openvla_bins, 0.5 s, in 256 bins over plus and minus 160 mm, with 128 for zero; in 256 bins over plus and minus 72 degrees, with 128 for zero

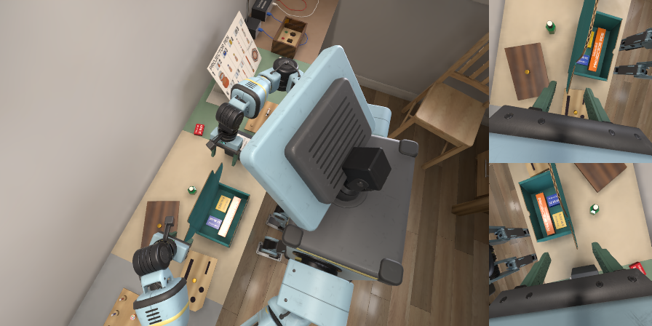R -81 -20 917, -16 64 75, -90 -41 15, 79. L -216 261 809, 11 7 99, 93 36 -12, 53. Base. Camera 1098, 3 -37 -93

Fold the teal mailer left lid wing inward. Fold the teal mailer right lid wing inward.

121 129 129 128 126 124 184 128 128 128 128 128 128 123 128 128 128
